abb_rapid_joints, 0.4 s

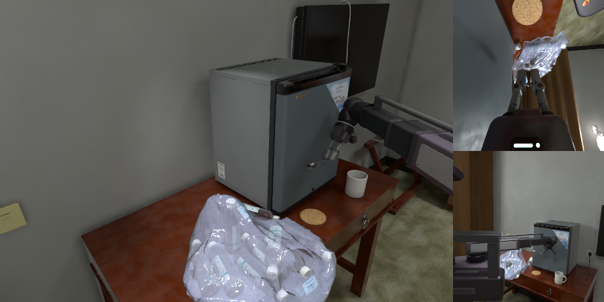R joints 71 88 126 31 -107 64, 346 -572 1008, 37 44 -82, -76 65 0, 8. Torso joints 668. Camera 501 423 1488, 20 -88 -43, -98 -21 -4
MoveAbsJ [71.2,88.4,125.8,30.9,-107.2,64.1], vmax, fine, tool0;
g_MoveTo 8.0;
Set_torso [668.4];

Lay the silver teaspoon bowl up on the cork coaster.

MoveAbsJ [71.2,88.3,125.7,30.8,-107.1,64.0], vmax, fine, tool0;
g_MoveTo 0.0;
Set_torso [634.9];
